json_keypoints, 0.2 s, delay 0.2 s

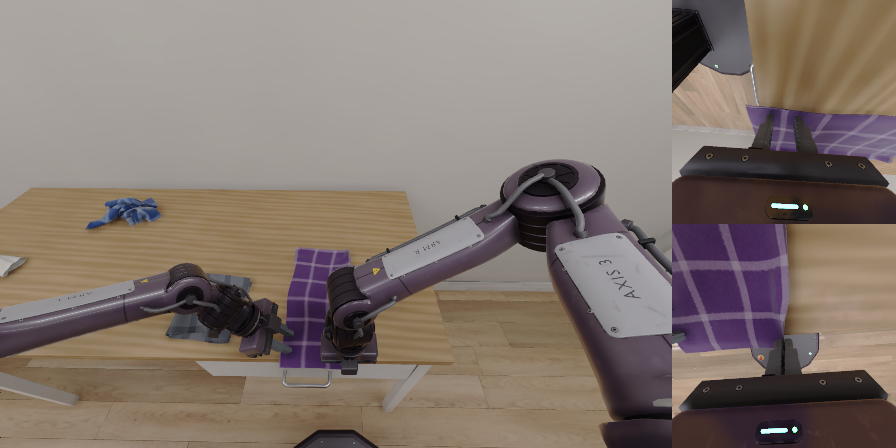R 318 -26 841, 0 0 -100, -1 -100 0, 3. L 368 121 838, 0 -50 -87, 100 -1 0, 28. Base. Head 0 45. Camera 137 1 1477, 70 0 -71, 0 -100 0
{"right": {"points": [318.7, -25.2, 960.8, 318.5, -14.3, 840.7, 318.4, -36.9, 840.8]}, "left": {"points": [367.9, 180.8, 941.8, 391.6, 120.6, 838.0, 343.4, 120.9, 838.0]}, "base": [0.0, 0.0, 0.000], "head": [-0.002, 0.786]}

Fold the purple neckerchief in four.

{"right": {"points": [317.3, -25.8, 960.6, 317.0, -14.1, 840.6, 316.9, -37.8, 840.6]}, "left": {"points": [365.6, 180.5, 940.3, 388.8, 120.5, 836.1, 340.6, 120.9, 836.3]}, "base": [-0.1, 0.0, 0.000], "head": [-0.001, 0.786]}
